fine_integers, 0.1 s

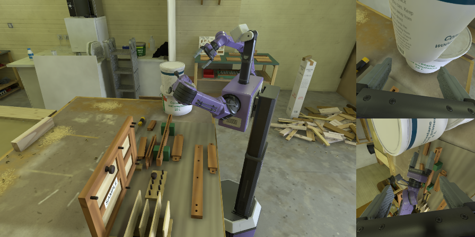R 375 -57 468, 46 59 -66, -45 -49 -75, 94. L 491 53 271, 59 -54 -60, -68 -74 0, 94. Base. Camera -209 1252 866, 43 -75 -51, -87 -50 0
37452,-5704,46829,-21659,8115,-3179,9400,49114,5329,27128,23760,-9264,11873,9400,0,0,0

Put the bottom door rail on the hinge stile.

37518,-5773,46787,-21654,8113,-3164,9400,50458,3033,25510,23736,-9269,11889,9400,11,0,3
